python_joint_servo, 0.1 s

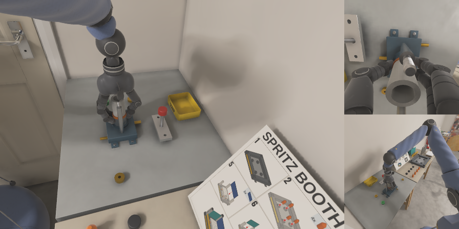R joints -15 123 8 126 -63 19 -2, 542 -517 64, 0 -1 -100, -77 64 -1, 34, tips 0 -29 176, 15 29 178, -15 27 178. Torso joints 513. Base. Camera 168 -924 578, 65 35 -68, 54 -84 8
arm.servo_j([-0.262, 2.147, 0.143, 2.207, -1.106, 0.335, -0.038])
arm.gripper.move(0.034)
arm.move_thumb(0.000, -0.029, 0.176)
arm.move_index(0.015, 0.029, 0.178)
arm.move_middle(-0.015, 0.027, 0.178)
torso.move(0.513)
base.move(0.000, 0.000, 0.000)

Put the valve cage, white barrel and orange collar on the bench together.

arm.servo_j([-0.258, 2.150, 0.146, 2.208, -1.108, 0.340, -0.036])
arm.gripper.move(0.019)
arm.move_thumb(0.000, -0.006, 0.167)
arm.move_index(0.015, 0.009, 0.172)
arm.move_middle(-0.015, 0.008, 0.172)
